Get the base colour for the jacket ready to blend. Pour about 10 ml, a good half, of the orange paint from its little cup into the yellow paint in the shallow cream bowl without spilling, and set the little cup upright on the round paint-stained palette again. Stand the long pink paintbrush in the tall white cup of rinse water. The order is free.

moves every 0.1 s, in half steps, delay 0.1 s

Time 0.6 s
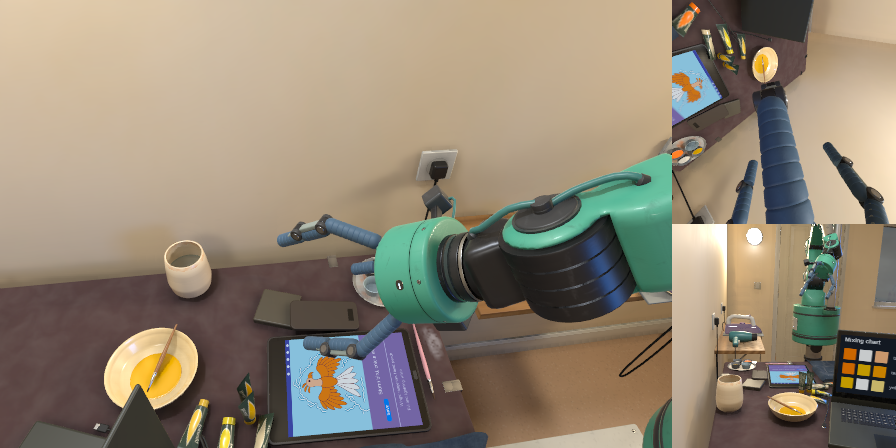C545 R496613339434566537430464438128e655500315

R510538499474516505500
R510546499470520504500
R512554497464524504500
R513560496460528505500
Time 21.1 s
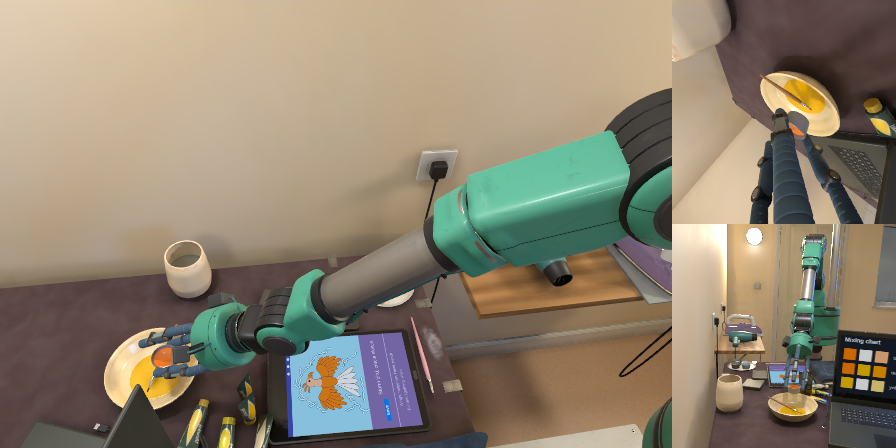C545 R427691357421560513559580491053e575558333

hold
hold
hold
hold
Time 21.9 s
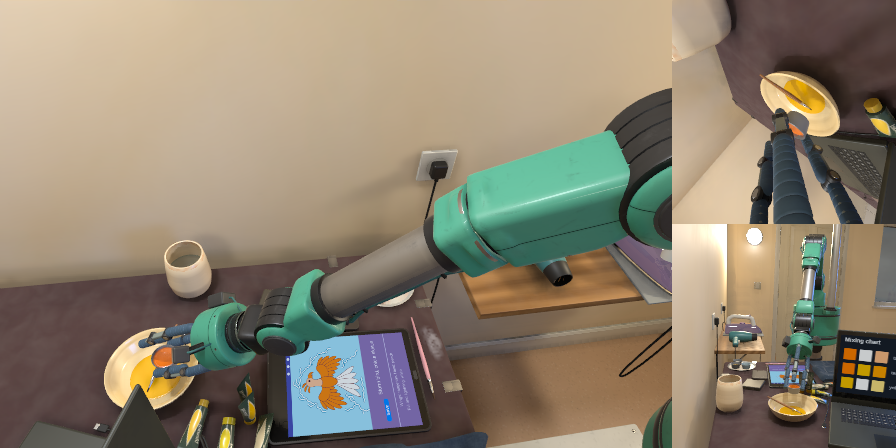C545 R427691357421560513559580491053e575558333

R498506499497500480500
R498510499496500472500
R495508497495500466500
R495512497494500462500
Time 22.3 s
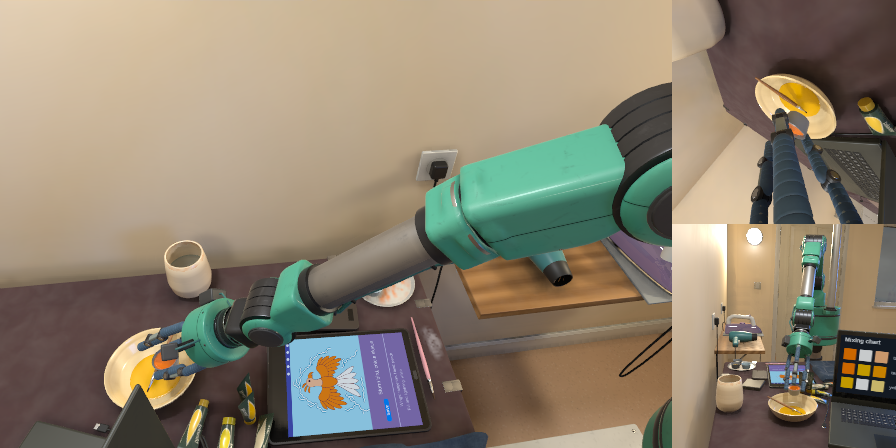C545 R426693356430570511569571489053e573556333

R493512496494500462500
R496512499494500464500
R496508499495500466500
R496502499496500470500
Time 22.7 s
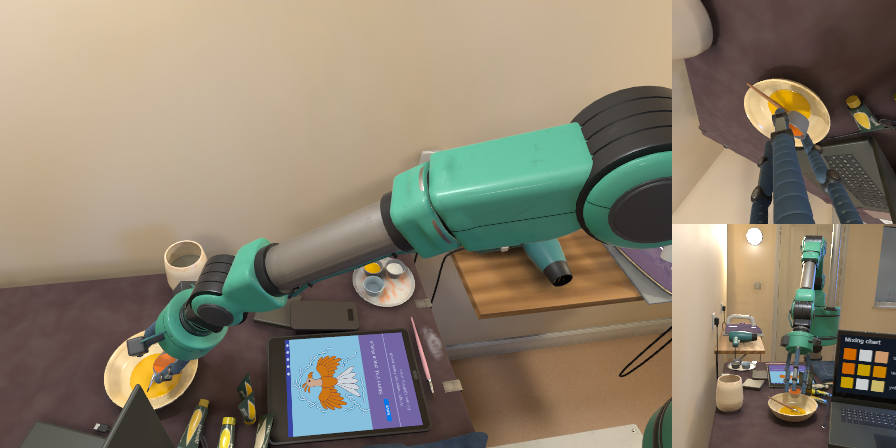C545 R425696356453588507587547486053e564561334

R496498499496500472500
R496498501497500474500
R496498501496500478500
R498498501497500482500
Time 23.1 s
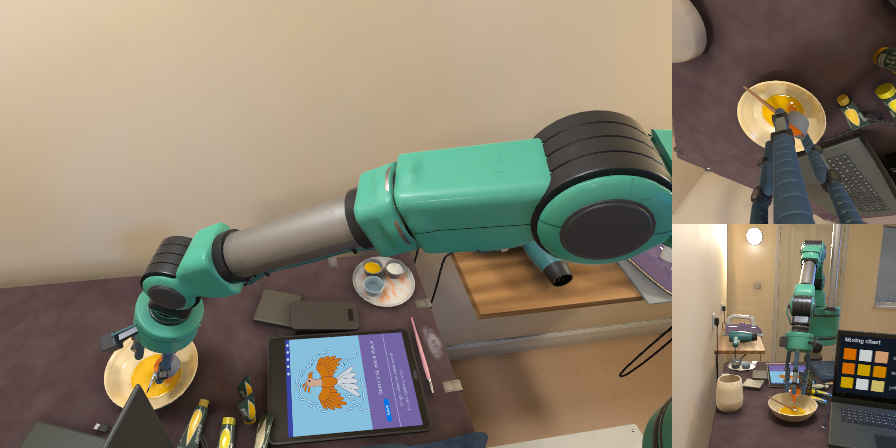C545 R424696356470595505594530485053e559567335

R498498501498500486500
R498498501499500490500
R500500500498500494500
hold
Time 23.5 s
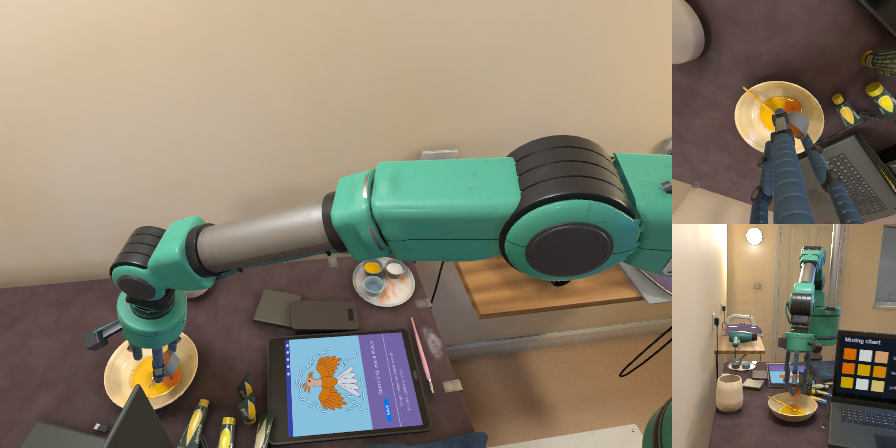C545 R424696356481598503597519485053e555574336

R500498500499500498500
hold
hold
hold
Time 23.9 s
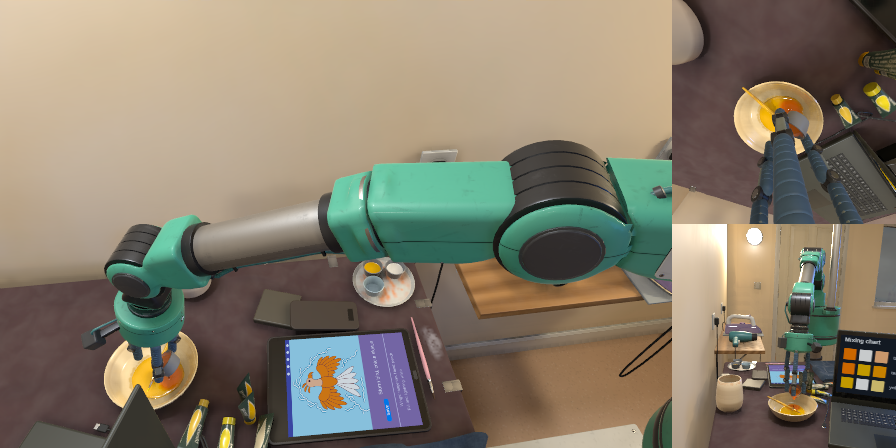C545 R424696356483598503597517485053e554575336

hold
hold
hold
hold
